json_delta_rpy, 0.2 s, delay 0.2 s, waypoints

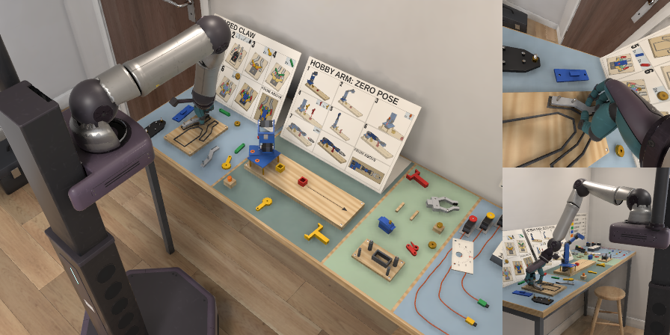R 530 178 18, 0 0 -100, 59 80 0, 3, tips 18 33 107, 19 58 108, 6 45 63, -10 43 56, -22 42 51. Base. Camera -392 -955 1248, 50 48 -72, 67 -74 -3

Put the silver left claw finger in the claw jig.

{"arm": {"position": {"x": 0.8, "y": -0.2, "z": -5.4}, "rotation": {"roll": 0.0, "pitch": 0.0, "yaw": -0.5}, "grip": 0.00, "thumb": {"thumb_x": 0.5, "thumb_y": 2.4, "thumb_z": -1.5}, "index": {"index_x": 0.9, "index_y": -5.0, "index_z": -2.5}, "middle": {"middle_x": 0.0, "middle_y": 0.0, "middle_z": -0.1}, "ring": {"ring_x": -0.1, "ring_y": 0.1, "ring_z": -0.1}, "little": {"little_x": 0.6, "little_y": -0.4, "little_z": 0.0}}, "base": {"forward": 0.1, "left": 0.6, "turn_left": 0.0}}
